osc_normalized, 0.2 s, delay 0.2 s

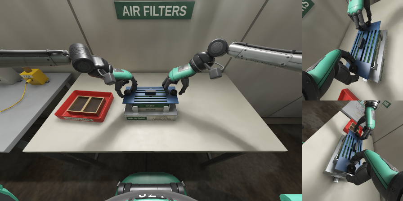R 479 -109 941, 0 0 -100, 17 98 0, 42, tips 15 18 124, 24 75 125, 6 75 125, -10 40 66, -21 39 59. L 477 107 940, 0 1 -100, -70 71 1, 42, tips 14 -18 124, 24 -75 125, 6 -75 125, -10 -40 66, -21 -40 59. Base. Head 0 41. Camera 146 -1 1273, 65 0 -76, 0 -100 0

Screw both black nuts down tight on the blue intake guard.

[-0.001, 0.003, 0.002, -0.001, 0.003, 0.618, 0.12, 0.000, 0.000, 0.000, 0.000, 0.000, 0.000, 0.000, 0.000, 0.000, 0.000, 0.000, 0.000, 0.000, 0.000, 0.000, 0.004, 0.002, 0.004, -0.006, -0.007, 0.611, 0.12, 0.000, 0.000, 0.000, 0.000, 0.000, 0.000, 0.000, 0.000, 0.000, 0.000, 0.000, 0.000, 0.000, 0.000, 0.000, 0.000, 0.000, 0.000, 0.000, 0.000]
